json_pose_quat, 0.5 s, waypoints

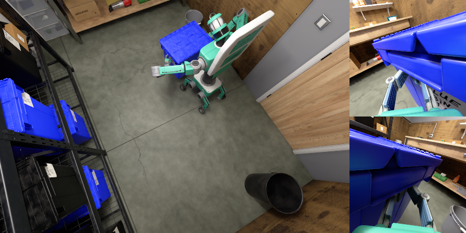R 491 -260 554, 76 64 -7, 65 -76 8, 0. L 491 262 552, 77 -64 -7, -64 -76 -8, 0. Base. Camera -538 996 2130, 22 -20 -96, -59 -80 4
{"right": {"position": [0.491, -0.260, 0.554], "rotation": [0.208, -0.677, -0.278, -0.649], "gripper": 0.000}, "left": {"position": [0.491, 0.262, 0.552], "rotation": [0.205, 0.677, -0.278, 0.650], "gripper": 0.000}, "base": [0.000, 0.000, 0.000]}

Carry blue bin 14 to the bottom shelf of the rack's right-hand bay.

{"right": {"position": [0.492, -0.261, 0.559], "rotation": [0.208, -0.675, -0.278, -0.651]}, "left": {"position": [0.491, 0.261, 0.558], "rotation": [0.204, 0.677, -0.277, 0.650]}, "base": [0.023, 0.006, 0.035]}
